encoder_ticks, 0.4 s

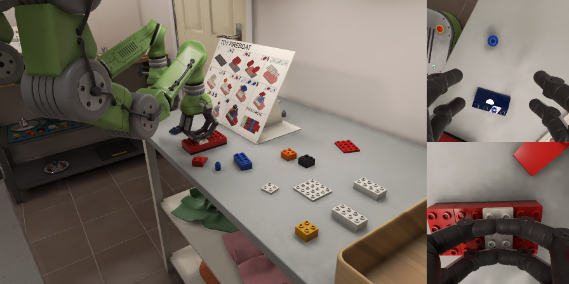R joints -23 -8 51 65 130 134 -11, 469 -31 32, 2 1 -100, -96 27 -1, 0, tips 18 -7 129, 18 4 129, -18 5 129, -18 -6 130. L joints -2 -11 63 59 123 144 -37, 499 183 76, 0 0 -100, 95 31 0, 78, tips 19 47 146, 18 -47 147, -18 -47 146, -18 47 147. Torso joints 708. Base. Camera -127 -745 469, 61 66 -44, 71 -70 -7
1787,1955,2625,2782,3530,3578,1918,0,18,-7,129,18,4,129,-18,5,129,-18,-6,130,2025,1922,2761,2721,3448,3687,1628,78,19,47,146,18,-47,147,-18,-47,146,-18,47,147,708,0,0,2048

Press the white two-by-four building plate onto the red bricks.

1787,1963,2594,2777,3551,3549,1937,0,18,-2,128,18,-4,126,-18,-4,125,-18,4,125,2026,1928,2758,2716,3448,3688,1627,78,19,47,146,18,-47,147,-18,-47,146,-18,46,147,707,0,0,2048
